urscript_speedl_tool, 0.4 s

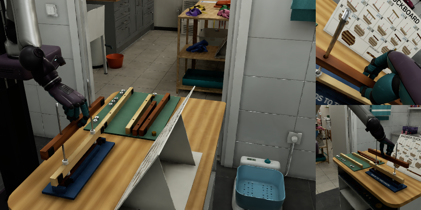R -261 510 923, 1 100 1, 95 0 -30, 13, tips 15 32 124, 24 60 125, 6 61 125, -10 43 56, -22 42 51. Base. Camera 689, 0 44 90, 100 0 0

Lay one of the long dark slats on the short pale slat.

speedl(in_tool([-0.002, 0.000, 0.121, 0.00, 0.00, 0.00]), a=5)
rq_move(255)
set_thumb([0.000, 0.000, 0.000])
set_index([0.000, 0.000, 0.000])
set_middle([0.000, 0.000, 0.000])
set_ring([0.000, 0.000, 0.000])
set_little([0.000, 0.000, 0.000])
set_base([0.000, 0.000, 0.000])
